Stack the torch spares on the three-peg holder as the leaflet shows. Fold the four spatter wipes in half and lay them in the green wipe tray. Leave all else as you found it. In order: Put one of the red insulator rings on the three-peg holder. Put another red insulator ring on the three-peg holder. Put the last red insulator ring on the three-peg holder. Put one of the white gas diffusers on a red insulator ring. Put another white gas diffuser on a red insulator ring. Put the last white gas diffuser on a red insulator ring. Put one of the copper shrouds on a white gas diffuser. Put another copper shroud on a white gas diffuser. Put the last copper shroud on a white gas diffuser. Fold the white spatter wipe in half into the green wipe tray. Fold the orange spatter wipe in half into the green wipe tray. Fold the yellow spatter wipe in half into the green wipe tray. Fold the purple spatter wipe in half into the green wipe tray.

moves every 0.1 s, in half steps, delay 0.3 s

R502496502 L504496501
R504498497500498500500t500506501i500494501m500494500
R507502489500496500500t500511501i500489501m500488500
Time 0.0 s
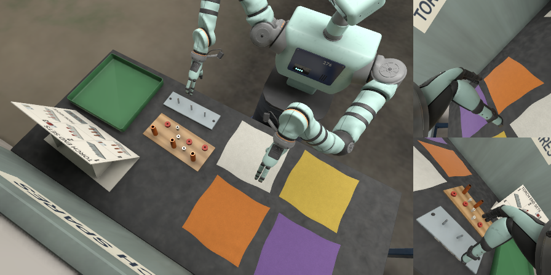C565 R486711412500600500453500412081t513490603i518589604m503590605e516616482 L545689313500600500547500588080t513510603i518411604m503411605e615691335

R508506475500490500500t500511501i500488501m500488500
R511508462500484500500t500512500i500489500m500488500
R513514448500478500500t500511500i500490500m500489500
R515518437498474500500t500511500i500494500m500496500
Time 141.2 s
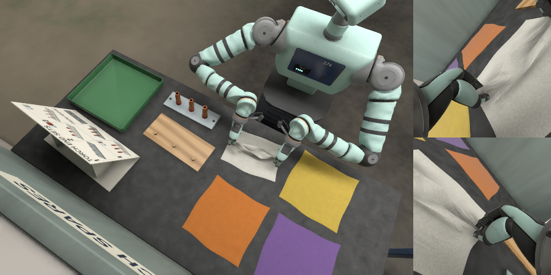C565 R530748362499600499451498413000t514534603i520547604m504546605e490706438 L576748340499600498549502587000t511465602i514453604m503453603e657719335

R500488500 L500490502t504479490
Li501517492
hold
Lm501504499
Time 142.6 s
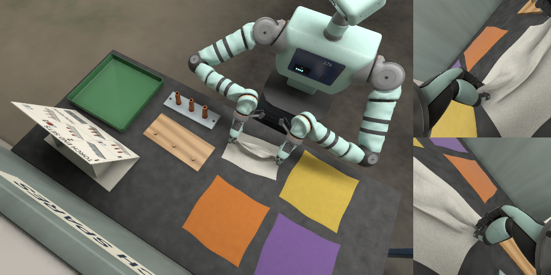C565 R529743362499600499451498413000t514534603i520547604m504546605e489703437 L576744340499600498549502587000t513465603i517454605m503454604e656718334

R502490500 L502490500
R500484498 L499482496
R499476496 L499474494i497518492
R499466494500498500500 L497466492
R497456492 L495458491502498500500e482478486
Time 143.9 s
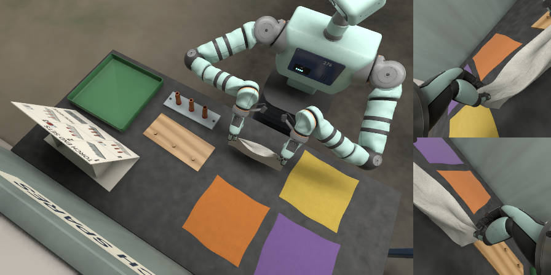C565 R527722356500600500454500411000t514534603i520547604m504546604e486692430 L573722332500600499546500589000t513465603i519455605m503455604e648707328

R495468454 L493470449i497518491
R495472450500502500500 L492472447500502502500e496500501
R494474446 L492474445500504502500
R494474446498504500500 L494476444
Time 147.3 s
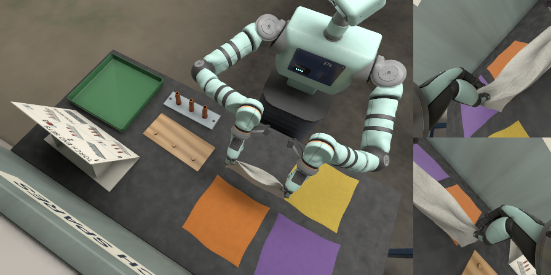C565 R522705325500600500450500413000t514534603i520547604m504546605e494681406 L566705298500600500551500586000t513465603i518455605m503455604e644695323

B496471500
B495466500
B495460500
B495456499
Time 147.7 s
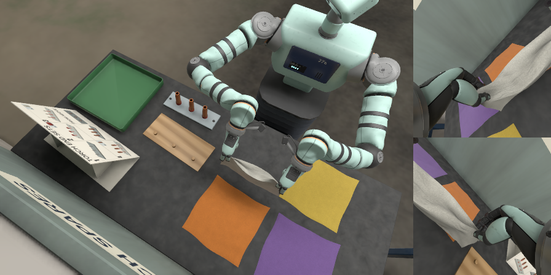C565 R516705329500600500450500413000t514534603i520547604m504546605e488681411 L561705302500600500551500586000t513465603i518455605m503455604e638695328

B494451499
B493447500
B492443500
B492440500
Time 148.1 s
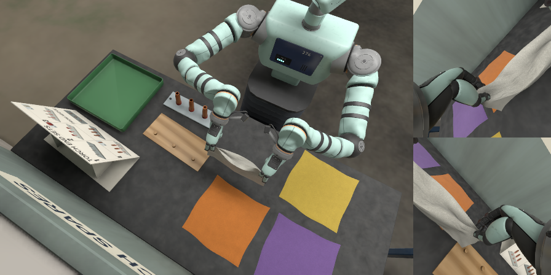C565 R502705339500600500450500414000t514534603i520547604m504546605e474681421 L547705313500600500551500586000t513465603i518455605m503455604e624695337

B492437500
B492434499
B491432499
B491430500
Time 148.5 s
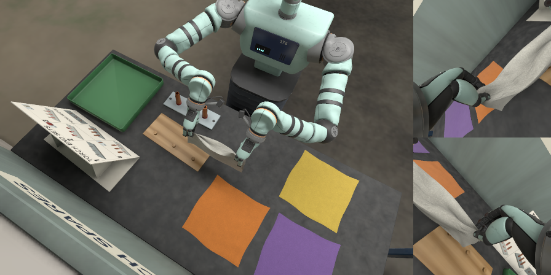C565 R481705354500600500450500414000t514534603i520547604m504546604e453681436 L526705328500600500551500586000t513465603i518455605m503455604e604695352

B491429500
B491429500
B490429499
B490429499
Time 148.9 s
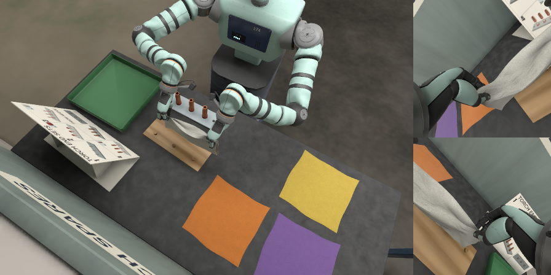C565 R456705372500600500450500414000t514534603i520547604m504546605e429681453 L501705345500600500551500586000t513465603i518455605m503455604e579695370

B491430500
B491431500
B491432500
B492435500
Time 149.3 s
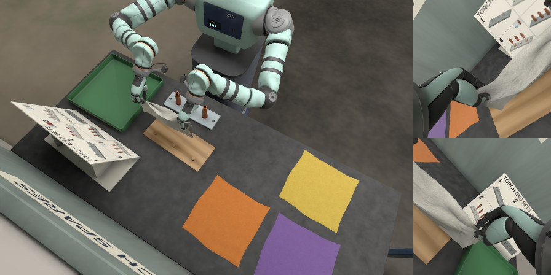C565 R430705391500600500449500414000t514534603i520547604m504546604e403681472 L474705364500600500551500586000t513465603i518455605m503455604e553695389

B492438499
B492441499
B493444500
B494448500
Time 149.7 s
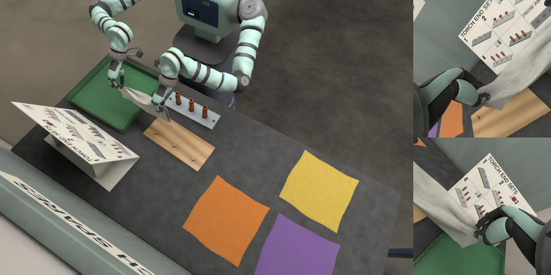C565 R405705409500600500450500414000t514534603i520547604m504546604e378681490 L449705382500600500551500586000t513465603i518455605m503455604e528695406

B494452500
B494457500
B495462500
B496467500
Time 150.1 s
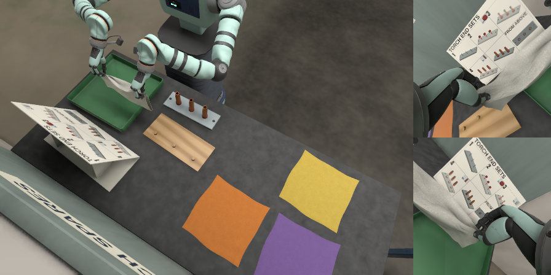C565 R384705424500600500449500414000t514534603i520547604m504546605e357681505 L429705397500600500551500586000t513465603i518455605m503455604e507695421

B496472500
B497478500
B498484500
B498490499
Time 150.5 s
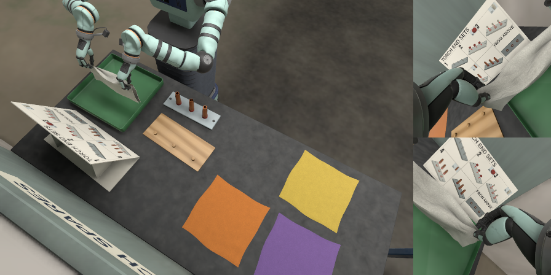C565 R370705434500600499449500414000t514534603i520547604m504546604e343681515 L414705408500600500551500586000t513465603i518455605m503455604e493695432

B499495500
hold
hold
hold
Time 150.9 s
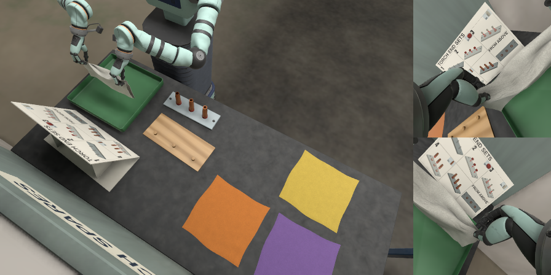C565 R363705439500600500449500414000t514534603i520547604m504546605e337681520 L408705412500600500551500586000t513465603i518455605m503455604e487695436

hold
R501496504500502500500
hold
R502496502500500500500
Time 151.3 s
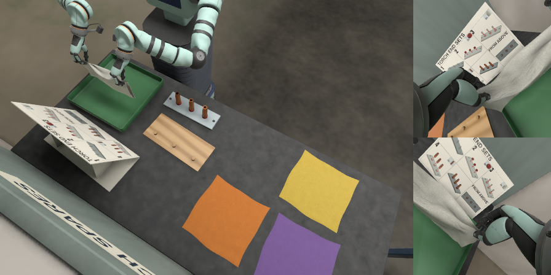C565 R364705439500600500449500414000t514534603i520547604m504546605e337681520 L408705412500600500551500586000t513465603i518455605m503455604e487695436

hold
hold
hold
hold
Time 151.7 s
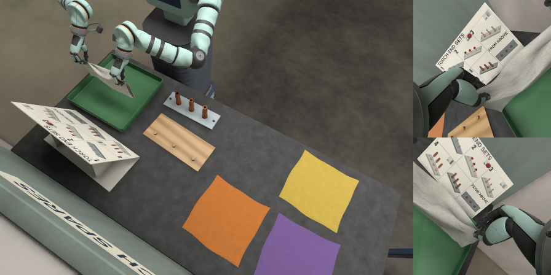C565 R364705439500600500449500414000t514534603i520547604m504546605e337681520 L408705412500600500551500586000t513465603i518455605m503455604e487695436

hold
hold
hold
hold
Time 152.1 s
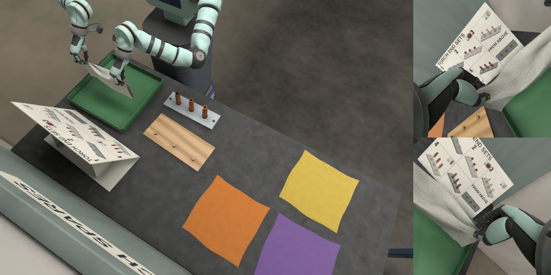C565 R364705439500600500449500414000t514534603i520547604m504546605e337681520 L408705412500600500551500586000t513465603i518455605m503455604e487695436

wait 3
R497498496 L497498496
R490502487 L490502487
R480506475 L480506477
R473510465 L473510465
R466512458 L468512458
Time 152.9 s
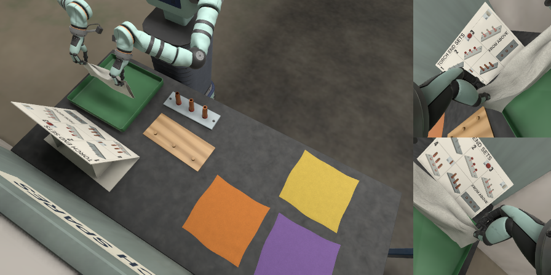C565 R363705438500600500449500414000t514534603i520547604m504546605e337681520 L407705411500600500551500586000t513465603i518455605m503455604e486695436

R463514453 L463512455
R463514451 L463512453
R463514453 L463514455
R468518458 L468518458
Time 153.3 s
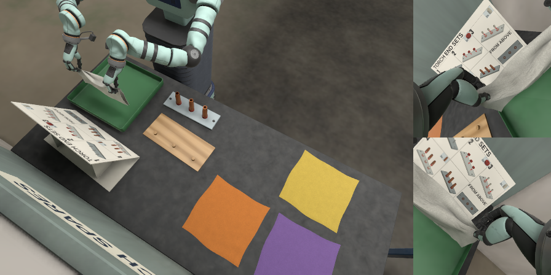C565 R356708429500600500449501414000t514534603i520547604m504546605e339683517 L401708403500600501551499586000t513465603i518455605m503455604e481693437

R473524465 L473524465498498502500
R483534478 L485534480
R495540493 L495540493
R500532500 L500532500
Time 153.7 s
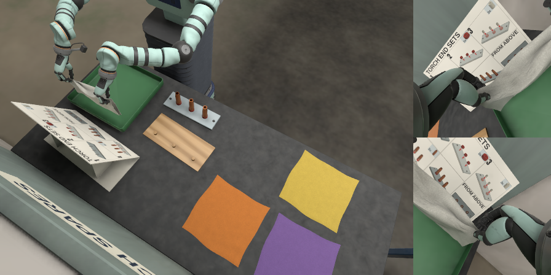C565 R348713419501600501449501414000t514534603i520547604m504546605e344684512 L392713393500600501551499586000t513465603i518455605m503455604e472689439

R502520502 L502520502
L505510503
R503500504
L502496502
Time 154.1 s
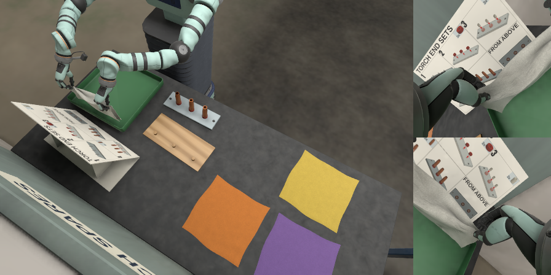C565 R346721417500600500449500414000t514534603i520547604m504546605e346687510 L391721390500600500550500586000t513465603i518455605m503455604e470691441

R502496502
hold
hold
R505498503 L505498505
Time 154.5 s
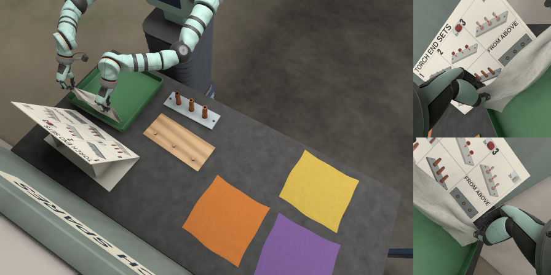C565 R346722417500600500449500414000t514534603i520547604m504546605e346688511 L391722390500600500550500586000t513465603i518455605m503455604e470691441

R505500507 L505500507498500500500
R506502511498500502500 L507502509
R508504513496500503500 L508504513498500500500
R510508517496500503500 L510510517496500503500
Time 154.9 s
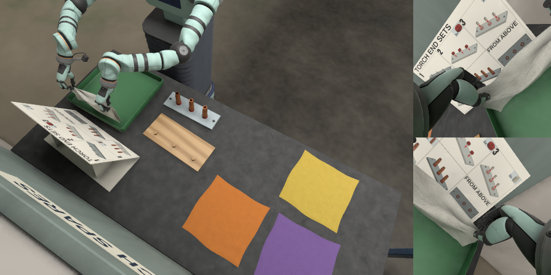C565 R346722417500600500449500414000t514534603i520547604m504546605e346688511 L391722391500600500550500586000t513465603i518455605m503455604e470692441

R513512520496500503500 L513512520494500503500
R516514524494498503500 L516514524494500503500
R516518526494498503500 L518516526494500503500
R514518526494500503500 L516518528496500503500
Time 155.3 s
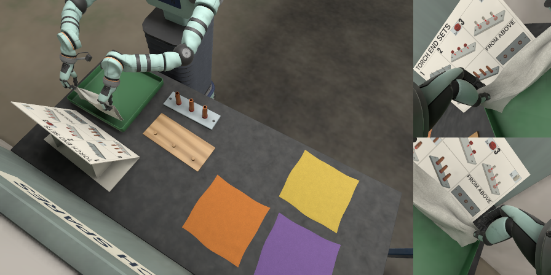C565 R348724420498600498449497414000t514534603i520547604m504546605e344690513 L393725393498600497550503586000t513465603i518455605m503455604e473695441

R516518526494500503500 L516518528495500505500
R516520528494500503500 L516520526495500505500
R516520526495500505500 L516520524494500503500
R516520524493500505500 L516520526492500503500
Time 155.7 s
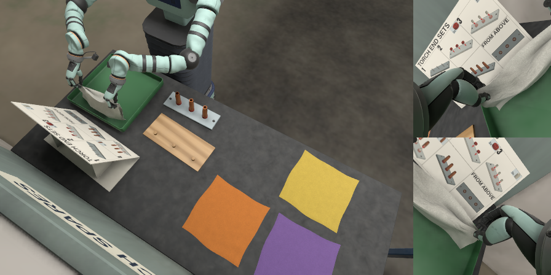C565 R351729425496600493450492414000t514534603i520547604m504546605e342695519 L396729399496600493550508586000t513465604i518455605m503455604e479702441

R516522526490500503500 L516522526491500505500
R516522526491500505500 L516522524491500505500e527520506
R516522524493500505500 L516522524493500505500
R516522524493500505500 L514522524493500505500
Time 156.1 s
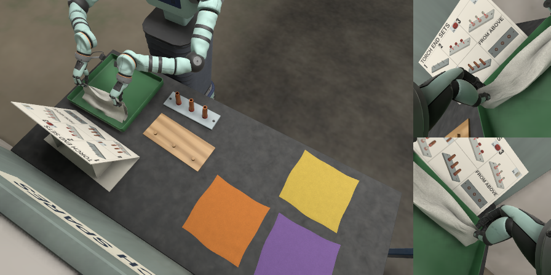C565 R354734430493599487450485415000t514534603i520547604m504546605e340699524 L399734404493599487550515585000t513465604i518455605m503455604e485708443

R516522524491500505500 L514524524491500505500
R514522524491500505500e499518520 L516524524491500505500
R513522522491500505500e501518520 L515522522491500505500
R513522520491500505500e505520518 L513520518491500505500
